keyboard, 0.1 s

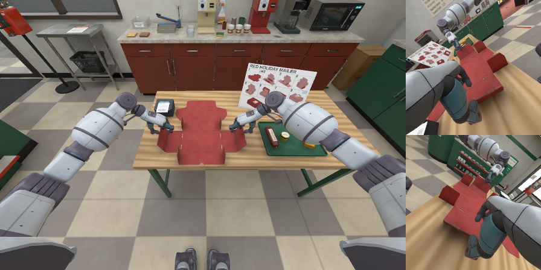R 218 647 527, -9 100 0, -100 -9 -1, 26, tips 24 26 130, 24 92 135, 8 54 93. L -230 644 519, 11 99 1, -99 11 0, 26, tips 23 -27 131, 25 -92 135, 9 -55 93. Base. Head 0 52. Camera 715, 0 79 62, 100 0 0

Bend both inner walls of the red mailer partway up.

R> a12 r4 j1 x1 L> d11 r4 w1 x1
